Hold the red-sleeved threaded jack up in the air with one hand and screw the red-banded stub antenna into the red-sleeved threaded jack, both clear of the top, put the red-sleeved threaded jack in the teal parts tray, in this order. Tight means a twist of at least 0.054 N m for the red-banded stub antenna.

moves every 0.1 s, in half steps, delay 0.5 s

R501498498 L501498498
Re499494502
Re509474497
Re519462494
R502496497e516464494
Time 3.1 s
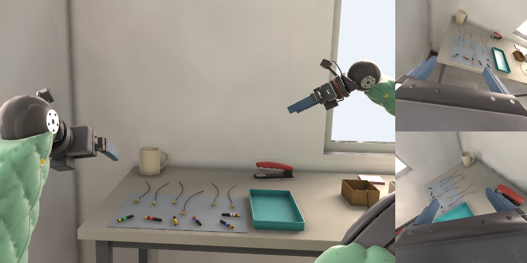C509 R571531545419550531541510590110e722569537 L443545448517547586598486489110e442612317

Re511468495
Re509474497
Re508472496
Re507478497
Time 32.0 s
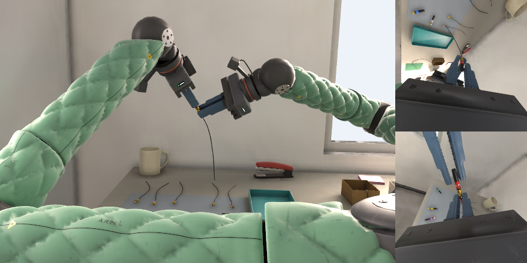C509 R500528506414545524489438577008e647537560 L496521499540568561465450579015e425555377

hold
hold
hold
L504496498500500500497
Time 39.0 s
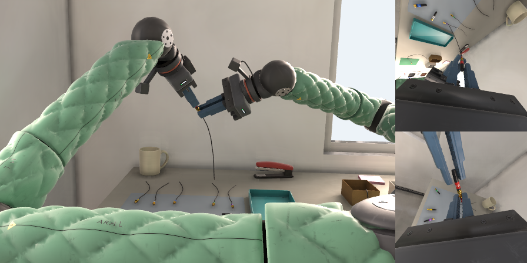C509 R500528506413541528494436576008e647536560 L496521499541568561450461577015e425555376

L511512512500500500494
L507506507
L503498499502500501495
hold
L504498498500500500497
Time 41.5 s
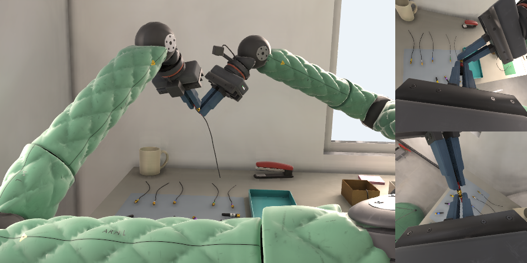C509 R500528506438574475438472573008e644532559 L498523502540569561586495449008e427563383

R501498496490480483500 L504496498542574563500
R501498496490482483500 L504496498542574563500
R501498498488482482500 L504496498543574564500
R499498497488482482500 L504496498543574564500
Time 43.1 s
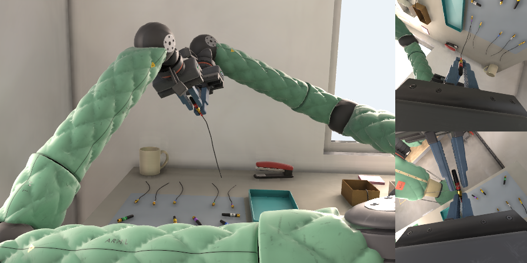C509 R501528505494576435409523534007e619536556 L498523502541568561409537520015e429568387

hold
R503498499500500500500
R504498498
hold
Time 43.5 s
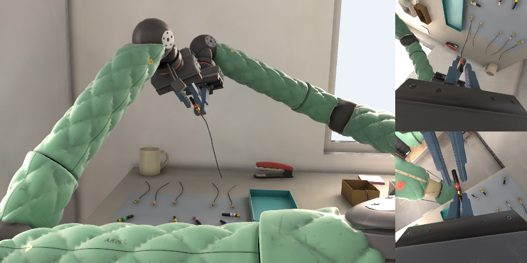C509 R501529505494576435409523534007e619536556 L497521499541568561409537520019e428567385

hold
hold
L490480483500500500511
R504500501e496500499 L478460465
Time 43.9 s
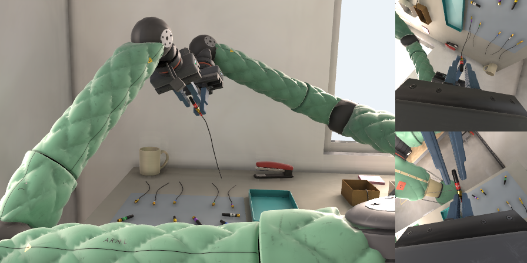C509 R500529505495575434409523534007e619536556 L496521499541568561409537520019e428567385

R517510504506498502500 L471448451
R533524508513496502500 L467444446
R559544509522494503500 L461444444
R580558507528490505500 L460450445
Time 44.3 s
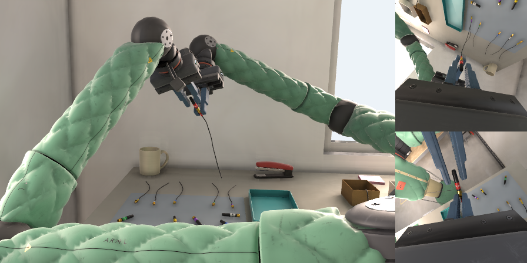C509 R500529505495575434409523534007e619536556 L495519498541568561409537520019e428566384

R593566503531488504500 L465460452
R592568501532488503500 L471468461
R589566498530488502500e573512507 L483482479
R584570498530486502500e570512505
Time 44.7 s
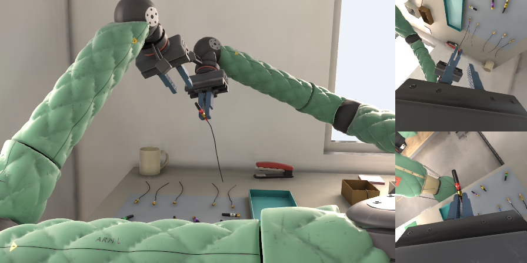C509 R507535506495581442408519534007e626536558 L487508487541568561409537520030e425560377

R583574497530486502500
R581576495532486500500 L503498499
R576580496532488500500
R568584496530488499500
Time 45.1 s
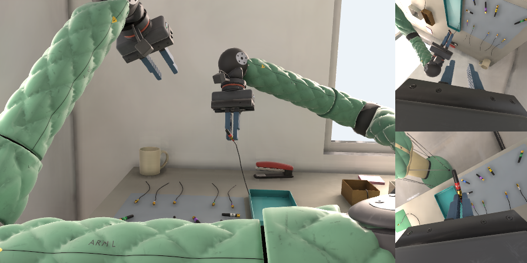C509 R527550507497593462405509529007e644538560 L481502479541568561409537520030e424558370

R557590498530486499500e536526498
R544590499530486499500e523524499
R529574501524490497500
R513550502517494497500
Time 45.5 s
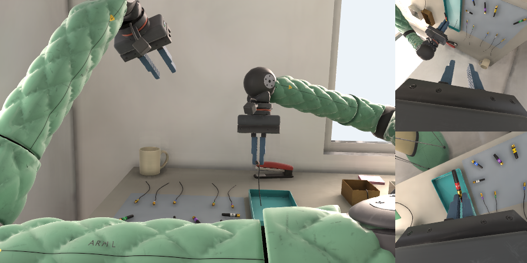C509 R544567506499599485402502520007e658542560 L480502479541568561409537520030e424558370

R504522501508496498500
R501506498
hold
hold
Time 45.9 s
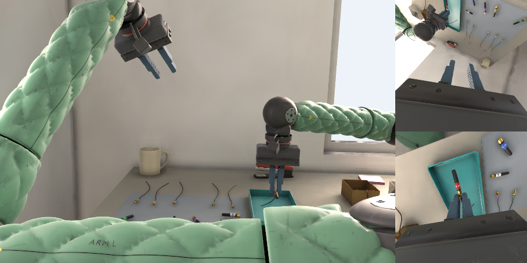C509 R554587506500600506401500511007e664547560 L481502479541568561409537520030e424558370

R498514496
R495530497
R496538499502498501500
R498534499
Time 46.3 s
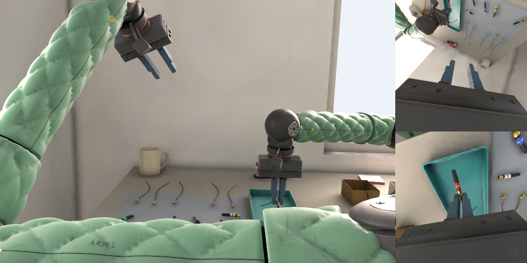C509 R554590506501600509400500509007e664548560 L481502479541568561409537520030e424558370

R499524497
R501510498
R501502498
hold
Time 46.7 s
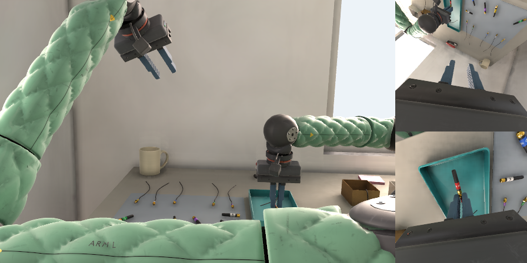C509 R553596506501600510400500509007e663551560 L480502479541568561409537520030e424558370

hold
R501498498500500500515
hold
hold
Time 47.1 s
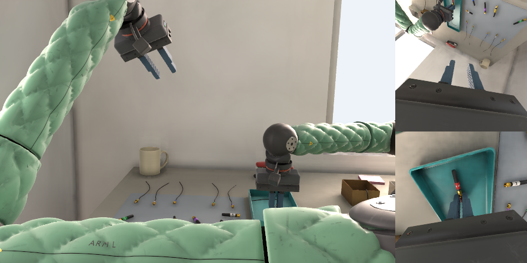C509 R553599506501600510400500508007e663553559 L481502479541568561409537520030e424558370

hold
R501494498499500502508
R501476498497500505500
R501456498494500513500
R503436499490500522500e548484494
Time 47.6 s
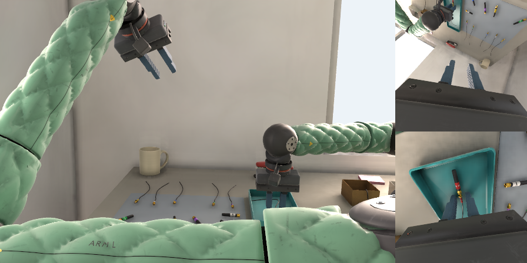C509 R553600506501600510400500508022e663553559 L480502479541568561409537520030e424558370

R504426501487500530500
R508422503484500533500
R512426504483500532500
R515428506483500532500
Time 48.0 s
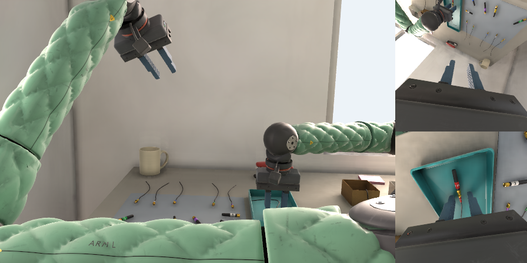C509 R553597506498600508400497508030e666552559 L480502479541568561409537520030e424558370

R519430508484500530500
R514456505492500519500
R504484501
hold
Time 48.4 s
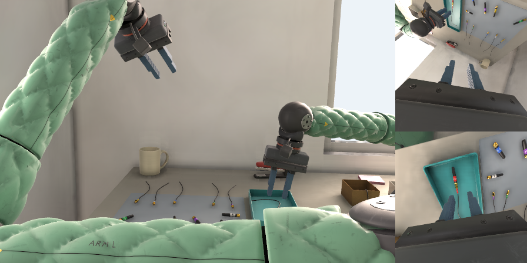C509 R554581506477597498403477510030e682549556 L481502479541568561409537520030e424558370

R498498499
hold
hold
hold
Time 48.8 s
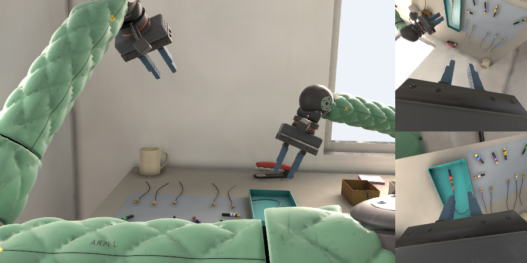C509 R557570508460591490409461512030e694549553 L481502479541568561409537520030e424558370

R499498497
hold
hold
hold
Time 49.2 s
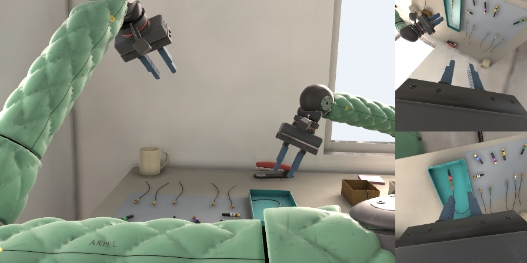C509 R557570508460591490409461512030e694549553 L481502479541568561409537520030e424558370

hold
hold
hold
hold
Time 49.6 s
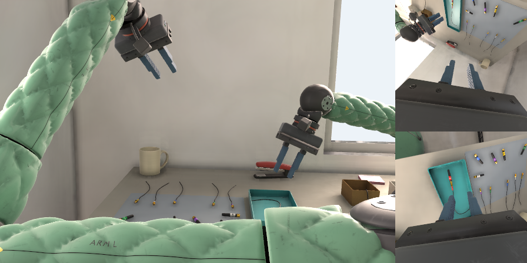C509 R557570508460591490409462512030e694549553 L481502479541568561409537520030e424558370

hold
hold
hold
hold
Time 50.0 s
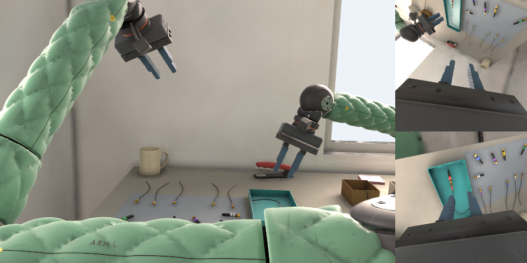C509 R557570508460591490409462512030e694549553 L481502479541568561409537520030e424558370

hold
hold
hold
hold
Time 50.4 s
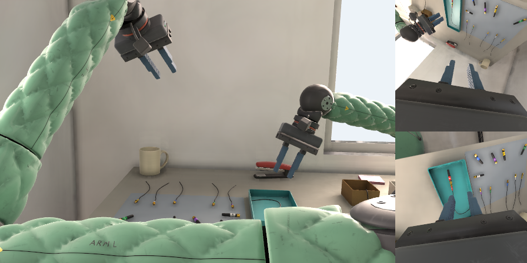C509 R557570508460591490409462512030e694549553 L481502479541568561409537520030e424558370

hold
hold
hold
hold
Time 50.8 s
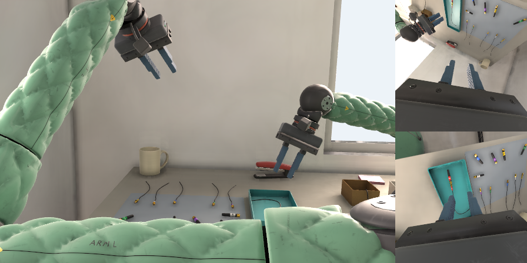C509 R557570508460591490409462512030e694549553 L481502479541568561409537520030e424558370

hold
hold
hold
hold
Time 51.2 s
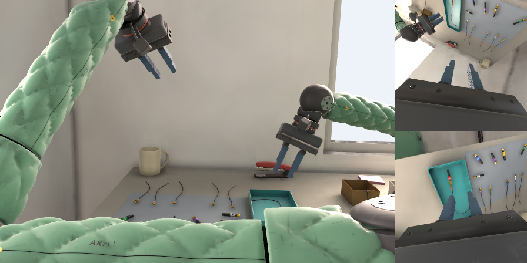C509 R557570508460591490409462512030e694549553 L481502479541568561409537520030e424558370

done
